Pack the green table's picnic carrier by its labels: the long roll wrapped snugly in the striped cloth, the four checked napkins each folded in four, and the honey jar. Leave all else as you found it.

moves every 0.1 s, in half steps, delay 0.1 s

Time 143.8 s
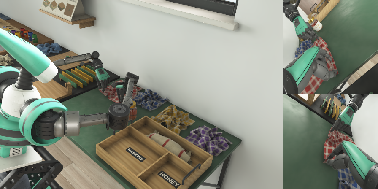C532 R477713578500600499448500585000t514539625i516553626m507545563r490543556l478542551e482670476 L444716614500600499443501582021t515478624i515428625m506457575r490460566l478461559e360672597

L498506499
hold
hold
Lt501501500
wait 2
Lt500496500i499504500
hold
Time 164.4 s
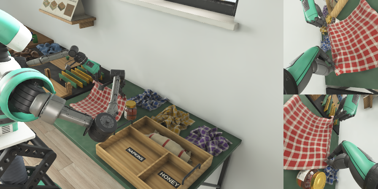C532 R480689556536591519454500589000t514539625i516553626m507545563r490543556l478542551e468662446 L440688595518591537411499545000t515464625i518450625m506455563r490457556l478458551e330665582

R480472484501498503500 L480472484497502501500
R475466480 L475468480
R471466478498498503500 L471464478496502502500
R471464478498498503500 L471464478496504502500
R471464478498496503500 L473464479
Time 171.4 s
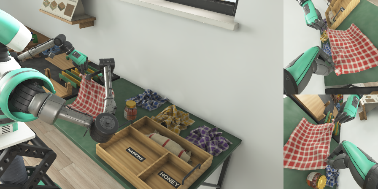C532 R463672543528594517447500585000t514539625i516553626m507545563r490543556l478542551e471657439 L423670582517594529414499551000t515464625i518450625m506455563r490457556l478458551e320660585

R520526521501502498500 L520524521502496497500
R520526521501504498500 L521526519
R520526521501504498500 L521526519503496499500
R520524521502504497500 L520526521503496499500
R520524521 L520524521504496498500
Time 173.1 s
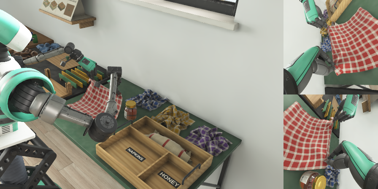C532 R473685554532593518452500588000t514539625i516553626m507545563r490543556l478542551e469661445 L434684592517593533412500547000t515464625i518450625m506455563r490457556l478458551e326664583

R479472481 L479470481497502501500
R478468480499498502500 L478466480497502501500
R476468479499498502500 L475468480498502503500
R476470479498498503500 L476466479
R476470479498498503500 L476468479497502501500
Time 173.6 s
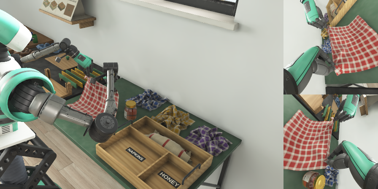C532 R468678549531593518451500587000t514539625i516553626m507545563r490543556l478542551e470659442 L428676588517593532412500548000t515464625i518450625m506455563r490457556l478458551e323662584

R477470477 L476468479497502501500
R477470477499498502500 L476468479496502502500
R477470477498498503500 L477468477
R476470479498498503500 L477468477497502501500
R477472477 L476468479497504501500
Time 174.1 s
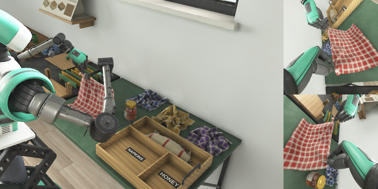C532 R462670543529594517450500586000t514539625i516553626m507545563r490543556l478542551e471657439 L422668582516594529413500549000t515464625i518450625m506455563r490457556l478458551e319659585

R474472477499498502500 L476470479498502503500
R475472476498498503500 L475470476498502503500
R475472476498498503500 L475470476496502502500
R475474476498498503500 L477470477496502502500
R475474476497498505500e507484493 L475470476495502504500
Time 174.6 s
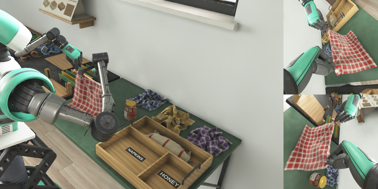C532 R455663537527595516448500586000t514539625i516553626m507545563r490543556l478542551e472654437 L416660576516595527414500551000t515464625i518450625m506455563r490457556l478458551e317656586

R477474477497498505500 L475470476495504504500
R477474477497496505500 L477472477495504504500
R477472477497496505500 L477470477495502504500
R475474476497498505500 L475470476496502502500e494482505
R475474476497498505500 L475470476496502502500
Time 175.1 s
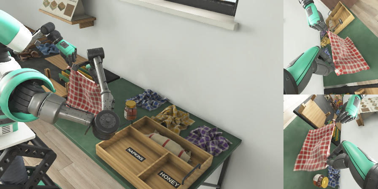C532 R449656530523596514446500584000t514539625i516553626m507545563r490543556l478542551e473651436 L409652569514596522415500553000t515464625i518450625m506455563r490457556l478458551e317653587

R475476473497496505500 L475472476495502504500
R476476474497496505500 L476474474495504504500
R476476474497498505500 L475474473495504504500
R474478475495498507500 L474474475493504503500
R472480474495496507500 L472478474492504504500
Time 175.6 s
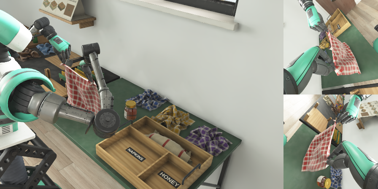C532 R442649524518598512444500583000t514539625i516553626m507545563r490543556l478542551e474648435 L403645563512598518417500555000t515464625i518450625m506455563r490457556l478458551e316650589

R472484471495496507500 L473480472494504505500
R472484471495496507500 L472482471494504505500
R472486471495496507500 L470486470494504505500
R470488470495494507500 L470486470492504504500
R470490470494494505500 L470488470492506504500
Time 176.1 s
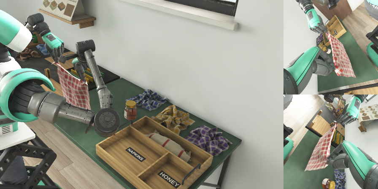C532 R434645516512599509441500581000t514539625i516553626m507545563r490543556l478542551e474647434 L395640555508599512419500558000t515464625i518450625m506455563r490457556l478458551e315648589

R472492471493494507500 L470490472493506507500
R477494477494494508500 L477494477494506505500
R482496483495496507500 L485496483495504504500
R491498492 L491498492
hold
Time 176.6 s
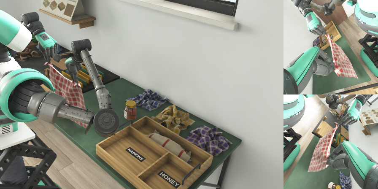C532 R428643509506600505437500578000t514539625i516553626m507545563r490543556l478542551e474646432 L388638548505600506421500562000t515464625i518450625m506455563r490457556l478458551e314647589

L500500500499500502500
hold
L500498500
hold
hold
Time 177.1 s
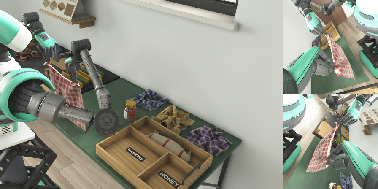C532 R427643509506600504437500578000t514539625i516553626m507545563r490543556l478542551e474646433 L388638548504600506422500562000t515464625i518450625m506455563r490457556l478458551e314647589

hold
hold
hold
hold
hold
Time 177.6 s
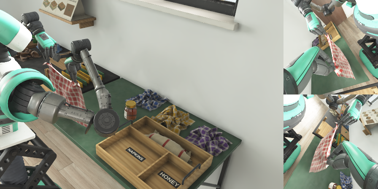C532 R427643509506600504437500578000t514539625i516553626m507545563r490543556l478542551e474646433 L388638548504600506422500562000t515464625i518450625m506455563r490457556l478458551e314647589

hold
hold
hold
hold
hold
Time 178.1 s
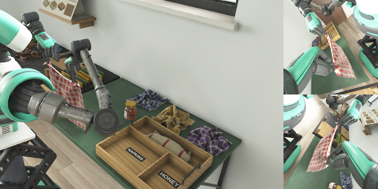C532 R427643509506600504437500578000t514539625i516553626m507545563r490543556l478542551e474646433 L388638548504600506422500562000t515464625i518450625m506455563r490457556l478458551e314647589

hold
hold
hold
hold
hold
